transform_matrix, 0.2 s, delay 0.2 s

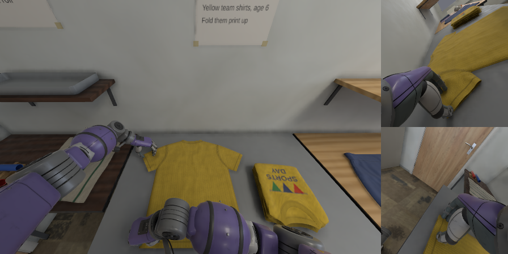R 245 144 16, 0 0 -100, 1 100 0, 34, tips 15 22 124, 21 71 125, 4 71 125, -12 72 122. L 601 232 16, -1 0 -100, -33 95 0, 39, tips 15 -20 124, 21 -74 125, 4 -74 125, -12 -75 122. Base. Head 0 40. Camera 164 0 582, 77 0 -64, 0 -100 0
right matrix: -1.000 0.005 0.004 0.245 0.005 1.000 0.004 0.144 -0.004 0.004 -1.000 0.016; gripper: 0.034; thumb: 0.015 0.022 0.124; index: 0.021 0.071 0.125; middle: 0.004 0.071 0.125; ring: -0.012 0.072 0.122
left matrix: -0.945 -0.326 -0.005 0.601 -0.326 0.945 -0.004 0.232 0.006 -0.002 -1.000 0.016; gripper: 0.039; thumb: 0.015 -0.020 0.124; index: 0.021 -0.074 0.125; middle: 0.004 -0.074 0.125; ring: -0.012 -0.075 0.122
base: 0.000 0.000 0.000
head: -0.002 0.700

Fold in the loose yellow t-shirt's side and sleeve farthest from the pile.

right matrix: -1.000 0.005 0.004 0.245 0.005 1.000 0.004 0.142 -0.004 0.004 -1.000 0.014; gripper: 0.027; thumb: 0.015 0.027 0.125; index: 0.021 0.068 0.125; middle: 0.004 0.066 0.125; ring: -0.012 0.067 0.122
left matrix: -0.946 -0.325 -0.006 0.602 -0.325 0.946 -0.003 0.230 0.006 -0.001 -1.000 0.013; gripper: 0.032; thumb: 0.015 -0.023 0.124; index: 0.021 -0.069 0.125; middle: 0.004 -0.069 0.125; ring: -0.012 -0.070 0.122
